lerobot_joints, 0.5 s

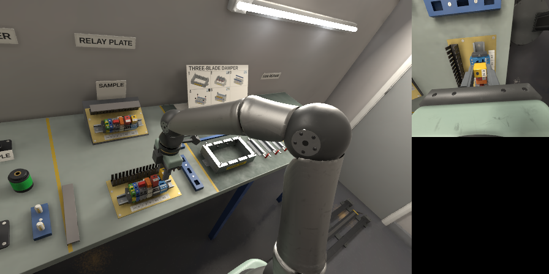R joints -8 19 6 111 -3 50 106, 489 105 98, 0 0 -100, -100 0 0, 27. Torso joints 475. Camera 95 368 696, 54 -55 -64, -51 -82 26
{"j1.pos": -8.1, "j2.pos": 19.2, "j3.pos": 6.0, "j4.pos": 110.6, "j5.pos": -2.6, "j6.pos": 50.4, "j7.pos": 105.6, "grip.pos": 24, "t1.pos": 475.5}

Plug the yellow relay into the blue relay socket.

{"j1.pos": -8.3, "j2.pos": 20.6, "j3.pos": 5.9, "j4.pos": 111.3, "j5.pos": -2.7, "j6.pos": 48.1, "j7.pos": 105.9, "grip.pos": 16, "t1.pos": 475.5}
